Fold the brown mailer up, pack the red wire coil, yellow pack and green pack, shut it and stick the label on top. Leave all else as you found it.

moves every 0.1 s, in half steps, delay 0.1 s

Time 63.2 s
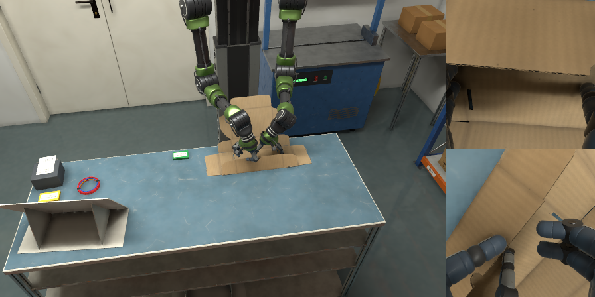C544 R519800546485597518423477560028t500477629i512523631m488523631e475742624 L549808558501600500401501487126t500575646i512427646m488426647e576743645

R506486472506508506500t500499501 Lm500514504
R511472445508514511500
R516466424511518517500t500499501
R515464414514520520500t500499501
R512464414514518520500 Li500511504
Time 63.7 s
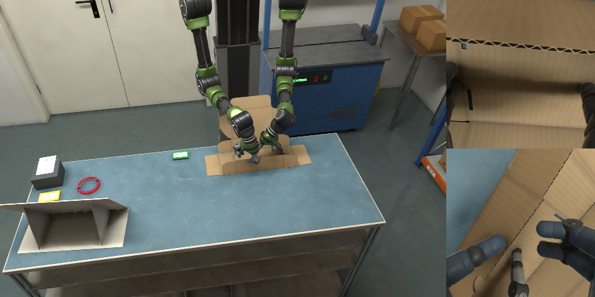C544 R520796540482596522428472563029t500476629i512523631m488523631e479740616 L549808558501600499401500487126t500575646i512427646m488426646e576743645

R502456424511514517500
R487442443
R473430463503504506500 Lt500491503
R462422478t500500499 Li500511504
R465434487501502501500
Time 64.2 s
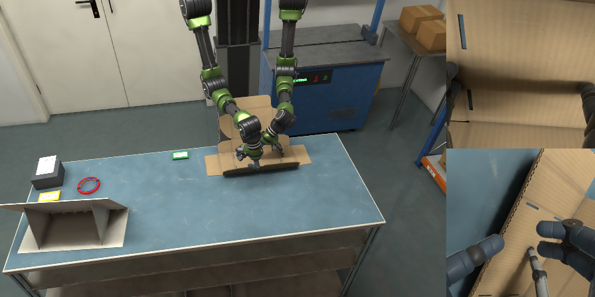C544 R519786527475592531437460567030t500476630i512523631m488523631e486733599 L549808558501600500401501487126t500575646i512427647m488426646e576743645

R477458494
Lt500491503
hold
Li500511504
hold
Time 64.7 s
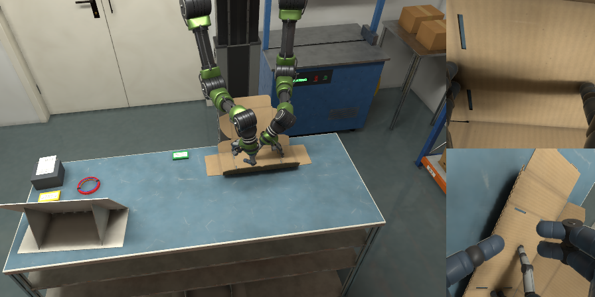C544 R515778526474591531438460567030t500476629i512523631m488523631e485732598 L549808558501600499401501487126t500575645i512426647m488426646e576743645

R496502498500500497500
R477504500499508487500
R453510500498516474500 Li500510505
R435512501498524466500
R428514503498526460500 Li500510504m500513505
R426514504497528459500
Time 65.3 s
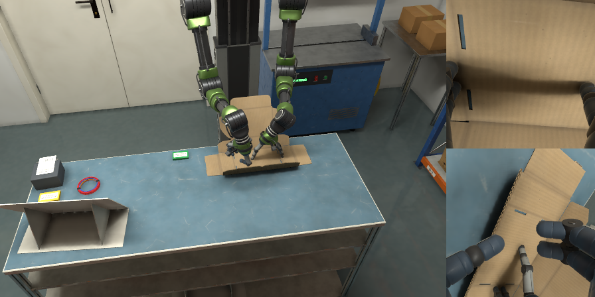C544 R509779526486594532439467572030t500476629i512523631m488523631e480735601 L549808557501600499401501487126t500575645i512426648m488427647e576743645

R429516507497528459500 Lt500492504i500510503
R432520510498528460500
R436522514497530462500 Lm500512504
R440524521498532463500 Lt500492503i500509502
R446528530498534463500 Lm500511503
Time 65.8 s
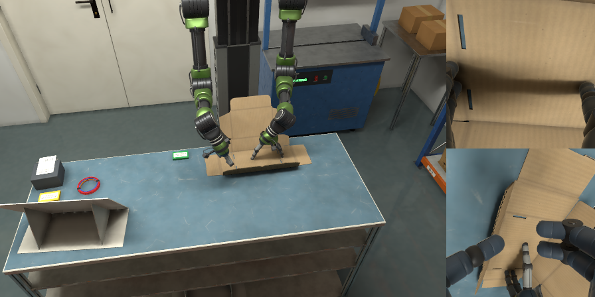C544 R496782527519594529447485584030t500476629i512523631m488523631e470739611 L549807557501600500401501487126t500575646i512427648m488427647e576743645

R454534539498534466500
R462538547499536467500 Lt500493503
R469540555501536469500
R472542557502538470500
R475544560501540472500 Lt500493502i500508502m500511503
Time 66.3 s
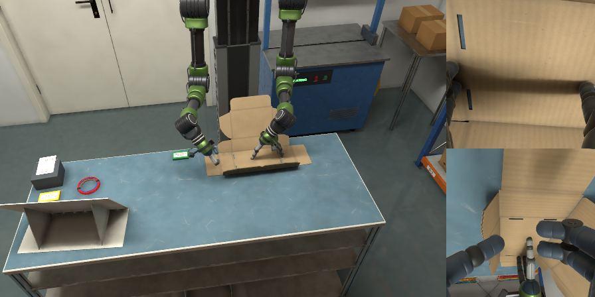C544 R487788535548586519467497594030t500476629i512523631m488523631e466743626 L549807557501600500401500487126t500575646i512427647m488427647e576743645

R477546563501540472500 Lm500510503
R479548567501540472500
R480546563502538473500
R486534546502528482500 Li500507503m500510504
Lt500494503
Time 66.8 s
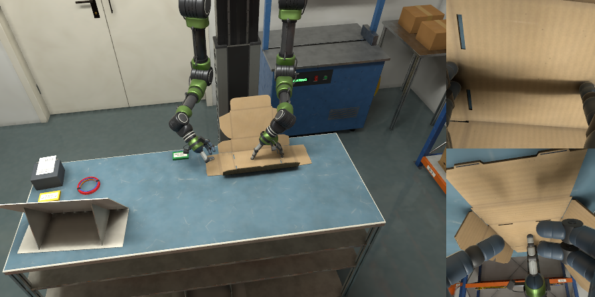C544 R482797548567574503494501600030t500476629i512523631m488523631e469744645 L549808557501600500401501487126t500574646i512427646m488427646e576743645

hold
hold
Lt500494502
hold
Rt500497503i500503503m500503503
Rt500478511i500521511m500521511 Lt500495502i500506503
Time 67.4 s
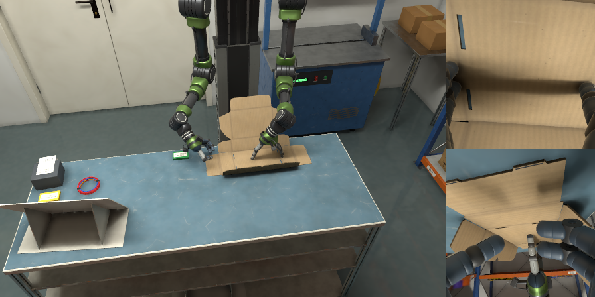C544 R481799551571571499501500600030t500476629i512523631m488523631e471743649 L549808557501600500401501487126t500574646i512427647m488427647e576743645

Rt500451511i500551511m500551511 Lm500509503
Rt500434499i500569498m500569498
Rt500443489i500560487m500560487
Li500506502
Rt500484490 Lt500495502
